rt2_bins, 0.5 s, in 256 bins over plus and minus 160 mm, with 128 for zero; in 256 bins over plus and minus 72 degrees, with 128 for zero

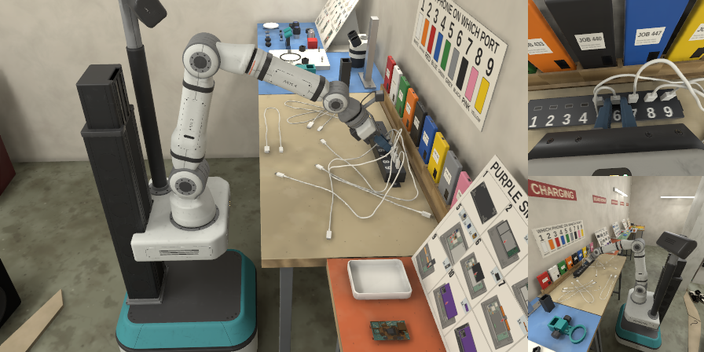R 653 -43 52, 71 -1 -70, -1 -100 1, 15. Base. Camera 280 -1175 772, 1 81 -59, 100 -2 -1

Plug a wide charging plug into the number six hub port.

0 128 127 128 128 129 128 186 128 128 128
